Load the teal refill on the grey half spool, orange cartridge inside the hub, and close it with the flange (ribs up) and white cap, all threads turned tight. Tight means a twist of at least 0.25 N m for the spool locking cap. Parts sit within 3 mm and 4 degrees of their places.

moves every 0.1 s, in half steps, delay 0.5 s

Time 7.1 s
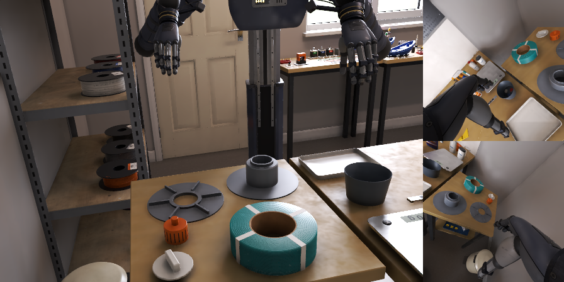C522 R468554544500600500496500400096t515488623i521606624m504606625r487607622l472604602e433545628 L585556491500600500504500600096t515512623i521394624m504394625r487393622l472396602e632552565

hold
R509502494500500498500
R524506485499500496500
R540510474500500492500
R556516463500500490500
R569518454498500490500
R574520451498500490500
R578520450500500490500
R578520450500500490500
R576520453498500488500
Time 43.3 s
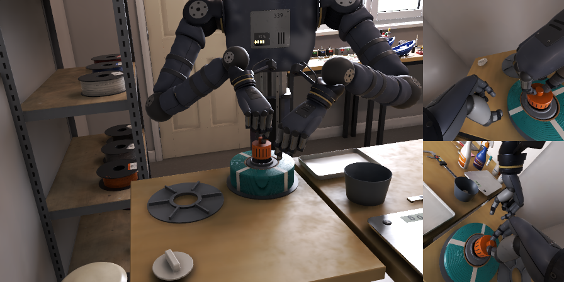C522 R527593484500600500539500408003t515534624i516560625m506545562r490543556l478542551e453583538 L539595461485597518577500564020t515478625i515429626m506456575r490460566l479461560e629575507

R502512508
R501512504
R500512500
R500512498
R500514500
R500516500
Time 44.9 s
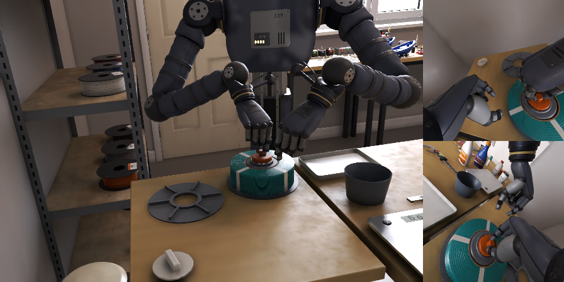C522 R527603485501600495539495408003t515534624i516560625m506545562r490543556l478542551e451586546 L539595461485597518577500564020t515478625i515429626m506456575r490460566l479461560e629575507

R500512500
R500510500
R500508502
hold
hold
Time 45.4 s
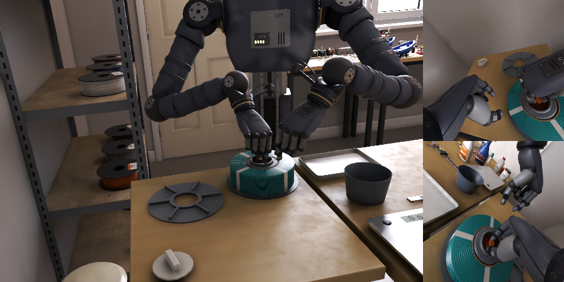C522 R526610485501600495539495408003t515534624i516560625m506545562r490543556l478542551e450587549 L539595461485597518577500564020t515478625i515429626m506456575r490460566l479461560e629575507

R500500500
hold
hold
hold
Rt502511497i502488496
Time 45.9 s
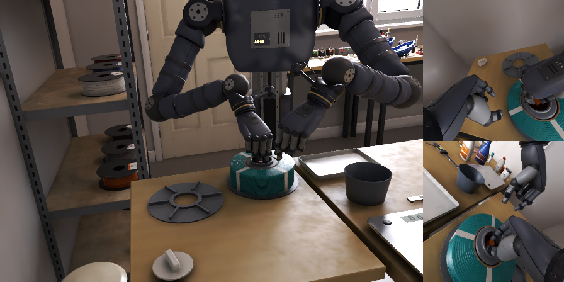C522 R527611485501600494539495408003t515535624i515560625m506545562r490543556l478542551e450587550 L539595461484597518577500564020t515478625i515429626m506456575r490460566l479461560e629575507

R500502500t501504499i501495499
R500504502t500499500i500501500
R500506502t500498500i500502500
Rt500496500i500503500
Rt500495500i499504500
Rt500494500
Rt500493501i499505500
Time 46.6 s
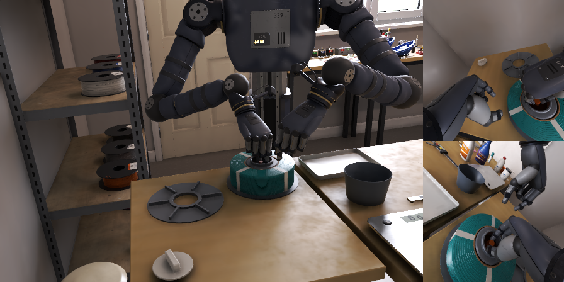C522 R527611485501600495539495408003t515535624i516561626m506545562r490543556l478542551e451587550 L539595461485597518577500564020t515478625i515429626m506456575r490460566l479461560e629575507

Rt500492501i499506500
Rt500491501i499507500
Rt500490501i499508500
Rt501489502i499509501
hold
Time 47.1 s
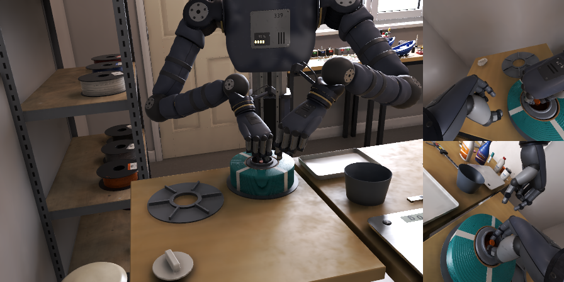C522 R527611485501600494539494408003t515535623i515561625m506545562r490543556l478542551e451588550 L539595461484597518577500564020t515478625i515429626m506456575r490460566l479461560e629575507

Rt501488502i499510501
R500508500t501487502
R500500500t501486503i499511502
R500490500t501485502i499512502
R500478500t501485502i499512502
R500464500
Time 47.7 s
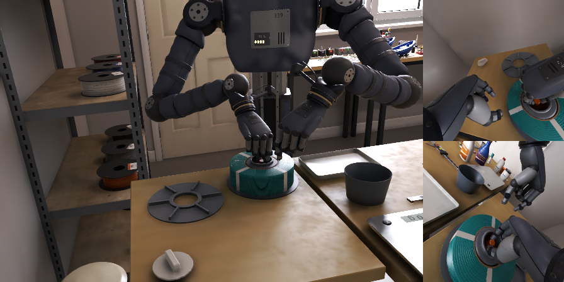C522 R527611485501600494539494408004t515535623i516562624m506545562r490543556l478542551e450588550 L539595461485597518577500564020t515478625i515429626m506456575r490460566l479461560e629575507

R500456500t499496501i499505501m500498512r500497510l501497509
R498456500t499509499i501492499m500498511l501497508
R500470500t500517497i502485497m500500505r500499505l500499504
R500488500t499503500i500497500m500501503r500500503l500500502
Rt499500500i499500500
Rt499495501i499502501
